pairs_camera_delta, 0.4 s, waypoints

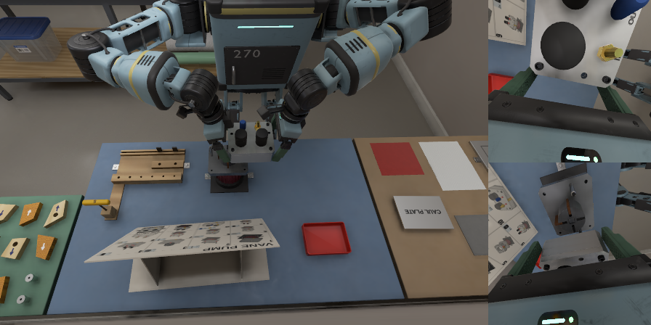R -54 -61 730, 23 50 84, -2 -86 52, 108. L 91 -63 734, -26 51 82, -4 -86 52, 107. Base. Camera 1643, 2 -52 -85

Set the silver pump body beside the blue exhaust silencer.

R: position x=+181 y=+9 z=-8 rotation rx=-0.4 ry=+3.0 rz=-2.4 grip=-6 | L: position x=+142 y=+9 z=-9 rotation rx=-0.5 ry=-3.1 rz=+1.9 grip=-5 | base forward=+0 left=+0 turn_left=+0.0
